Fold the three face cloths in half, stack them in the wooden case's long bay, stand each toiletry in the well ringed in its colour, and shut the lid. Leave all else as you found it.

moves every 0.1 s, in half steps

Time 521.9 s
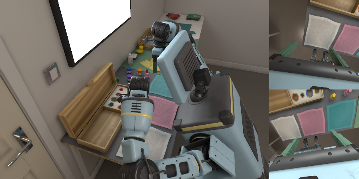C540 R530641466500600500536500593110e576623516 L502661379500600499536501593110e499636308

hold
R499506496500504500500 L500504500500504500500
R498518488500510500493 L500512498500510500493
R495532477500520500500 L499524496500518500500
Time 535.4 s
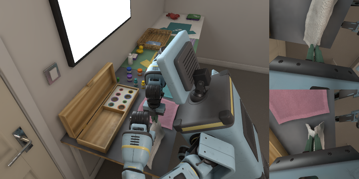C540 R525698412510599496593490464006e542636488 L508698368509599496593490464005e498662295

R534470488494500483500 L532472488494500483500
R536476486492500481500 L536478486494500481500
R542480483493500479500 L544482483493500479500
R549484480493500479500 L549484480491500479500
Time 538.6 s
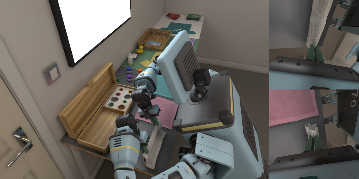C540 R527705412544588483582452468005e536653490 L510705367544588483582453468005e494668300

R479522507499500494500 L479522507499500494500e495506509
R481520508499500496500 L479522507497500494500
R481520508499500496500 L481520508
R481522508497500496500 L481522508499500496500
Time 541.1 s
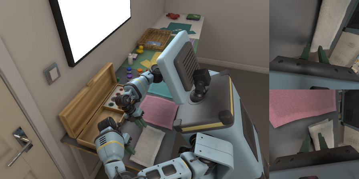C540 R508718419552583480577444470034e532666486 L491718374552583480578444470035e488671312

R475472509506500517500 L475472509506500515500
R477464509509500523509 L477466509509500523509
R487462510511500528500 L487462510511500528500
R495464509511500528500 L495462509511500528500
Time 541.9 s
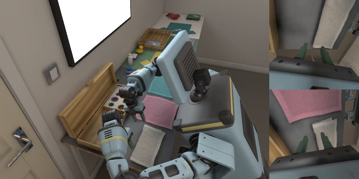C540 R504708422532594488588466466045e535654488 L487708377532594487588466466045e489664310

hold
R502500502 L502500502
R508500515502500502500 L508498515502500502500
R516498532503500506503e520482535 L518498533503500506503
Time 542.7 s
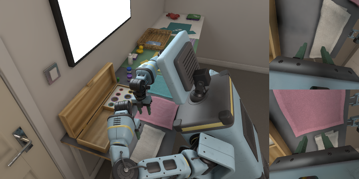C540 R513708438521597492591478465048e545650504 L497708393521597491591478465048e486661320

R544500570507500511500 L545500572506500513500
R544500570504500513503e561488564 L546498570505500511500
R546502570505500511500e565490563 L546500570505500511500
R546502570505500509500e565498559 L546502570505500511500
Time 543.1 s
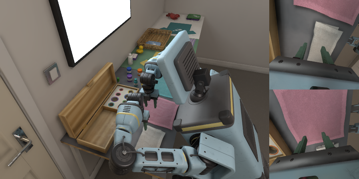C540 R523708453512599495593487465051e558648518 L506708409512599495592487464048e484657334

R544506568505500509500e569506559 L546508568505498509500
R546510568503500508500e574510556 L546512568505500509500
R548516566503500508500e576516552 L548516566503500508500
R548520566503500508500e579518546 L550518567503500508500
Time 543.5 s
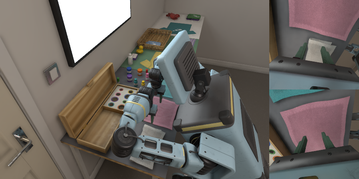C540 R532710466506600497593494464051e573650530 L515710421506600497593493464048e485655351

R548522565503500508500 L550522565503500508500
R547522562503500506500 L549524563503500506500
R540520551503500504500 L540520549503500504500
R528514536 L528514536
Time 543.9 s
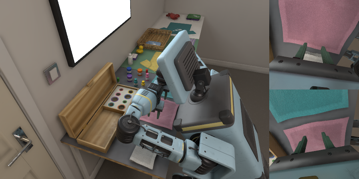C540 R543715480500600499593500464051e591656538 L526715435500600499593499464048e488656367

R516508518502500500500 L514508518502500502500
hold
hold
hold
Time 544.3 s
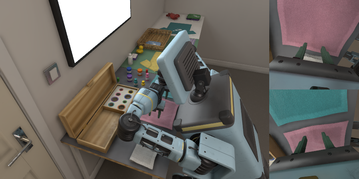C540 R544715481500600500593500464051e594657539 L527716436500600500593500464048e489656370

R500510498 L498510500
R500520496 L498522500
R502528496 L498530498
R502530498 L498532498
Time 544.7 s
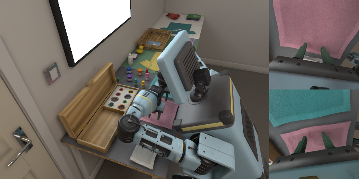C540 R544720481501600500593500464051e593659539 L527721436500600500593500464048e489658370

R500526498 L498526500
R500518498 L498518500
R500512500 L500514500e500498500
R500510500e502496500 L500510500e502498500
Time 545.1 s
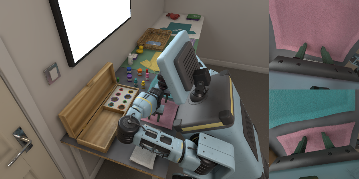C540 R544724480501600500593500464051e593661540 L527725436500600500593500464048e489660370

hold
R500502500500500500497 L500504500
R500504500500500500496
R500502500
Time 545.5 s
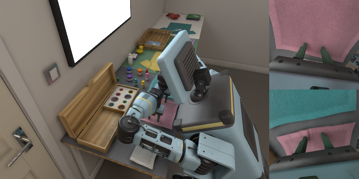C540 R544724480500600500593500464047e593660540 L527725436500600500593500464048e489660370

R500502500500500500503
hold
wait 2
R500502500500500500491 L500502500500500500493
hold
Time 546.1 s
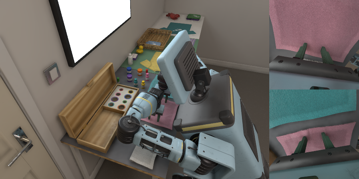C540 R544724480500600500593500464046e593660540 L527725436500600500593500464047e489660370

R500504500
hold
R500502500500500500493 L500504500500500500492
hold
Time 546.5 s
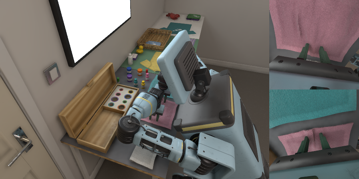C540 R544724480500600500593500464034e593660540 L527725436500600500593500464034e489660370

hold
hold
R500504500500500500493 L500502500500500500494
hold
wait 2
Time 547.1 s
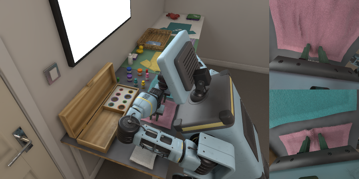C540 R544724480500600500593501464028e593660540 L527725436500600500593500464028e489660370

R502502500500500498492 L500502500500500500492
hold
R500504502500500500500
hold
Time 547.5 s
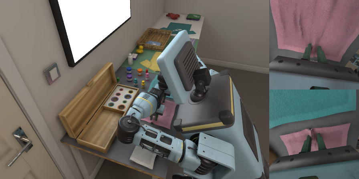C540 R544724480500600500593500464020e593660540 L527725436500600500593500464020e489660370

R500504502500500500493 L498504500500500500493
hold
hold
hold
R502504500500500500493 L500502500500500500493
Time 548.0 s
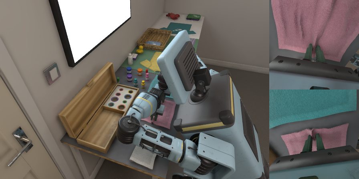C540 R544724480500600500593500464014e593660540 L527725436500600500593500464014e488660370

R502504500500500500493 L500502500500500500493
L500504500
R500504502
hold
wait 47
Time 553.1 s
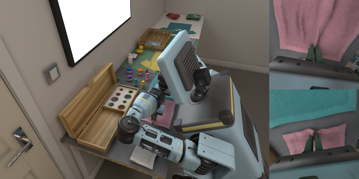C540 R544724480499600500593501464008e593660540 L527725436500600501593500464006e488660370

R500494502 L500492500
R500482500 L500480500
R502466500 L500466500
R502454500 L502454498
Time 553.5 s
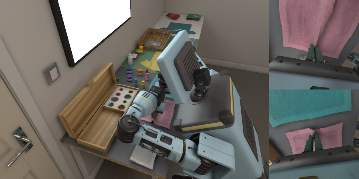C540 R544719480499600500593501464007e594659540 L527719436500600500593500464005e489658370

R502452500 L502450498
R502452498500500498500 L504452499
R508452497 L506452497498500498500
R513452496499500496500 L511452495497500496500e506472497
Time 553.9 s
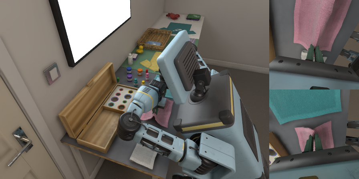C540 R545709480500600500593500464007e595655539 L528710436500600500593500464005e490653369

R519452494497500494500 L519452492497500494500
R523452493497500492500 L525452491497500492500
R528456489497500490500 L528456489497500492500
R530462488497500490500 L530462488495500491500
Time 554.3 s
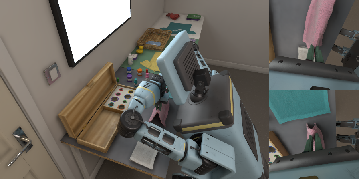C540 R551698478507600498593493464007e596651538 L533699434506600498593493464005e491649369

R532470488497500490500 L532470488495500489500
R534476488495500489500 L534476488497500490500
R536480486495500489500 L538480485497500490500
R540482485497500490500e512488500 L540482483495500491500e505488507
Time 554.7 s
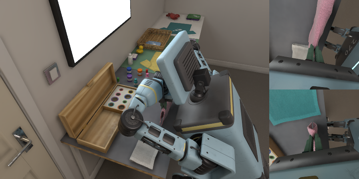C540 R558693475514599495592485464007e598650538 L541694431514599495592485465005e492647369

R542488485497500490500e512488500 L540486485495500491500e505490505
R538492487495500491500 L538490487497502492500e503494504
R530498490497500492500 L530498488497500492500
R523502491499500492500 L523502491497500492500
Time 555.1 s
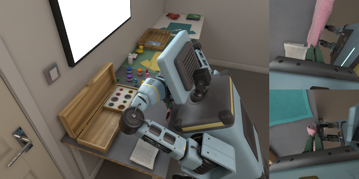C540 R566691472519598493591479465007e600648538 L548692428519598493591479465005e492646370

R517506492499500494500 L517508492497500494500
R513510496497500494500 L513512496499500496500
R504514499497500494500 L504514499499500496500
R498514502497500494500 L496514501497500494500
